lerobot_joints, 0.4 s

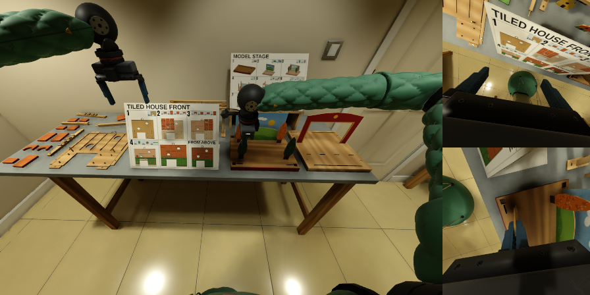R joints 104 48 -101 128 -94 83 -4, 629 -147 124, 18 -2 -98, 98 -11 18, 3. L joints 114 56 -96 112 -72 98 -123, 687 276 298, 0 0 -100, 0 -100 0, 110. Torso joints 554. Base. Camera 146 -7 517, 75 -7 -65, -9 -100 0
{"right_j1.pos": 103.8, "right_j2.pos": 48.4, "right_j3.pos": -101.3, "right_j4.pos": 128.2, "right_j5.pos": -94.4, "right_j6.pos": 83.0, "right_j7.pos": -3.6, "right_grip.pos": 3, "left_j1.pos": 114.4, "left_j2.pos": 55.7, "left_j3.pos": -96.3, "left_j4.pos": 112.1, "left_j5.pos": -72.4, "left_j6.pos": 97.6, "left_j7.pos": -123.2, "left_grip.pos": 100, "t1.pos": 553.5, "forward.pos": 0.0, "left.pos": 0.0, "turn_left.pos": 0.0}

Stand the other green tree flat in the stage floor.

{"right_j1.pos": 102.5, "right_j2.pos": 47.6, "right_j3.pos": -100.3, "right_j4.pos": 122.8, "right_j5.pos": -86.3, "right_j6.pos": 84.0, "right_j7.pos": -9.1, "right_grip.pos": 0, "left_j1.pos": 114.4, "left_j2.pos": 55.7, "left_j3.pos": -96.3, "left_j4.pos": 112.1, "left_j5.pos": -72.3, "left_j6.pos": 97.6, "left_j7.pos": -123.1, "left_grip.pos": 100, "t1.pos": 553.3, "forward.pos": 0.0, "left.pos": 0.0, "turn_left.pos": 0.0}
